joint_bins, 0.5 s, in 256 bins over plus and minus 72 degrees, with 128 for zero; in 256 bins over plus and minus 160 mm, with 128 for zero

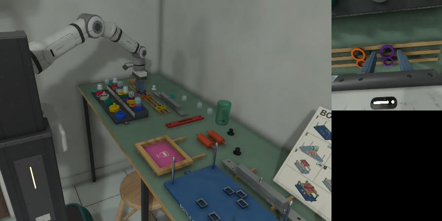R joints 66 65 60 0 55 -155, 351 -643 33, 0 -1 -100, 100 0 0, 48. Torso joints 527. Base. Camera -986 -26 631, 76 -46 -45, -50 -86 3

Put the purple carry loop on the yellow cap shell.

128 130 127 128 127 128 72 128 128 128 128
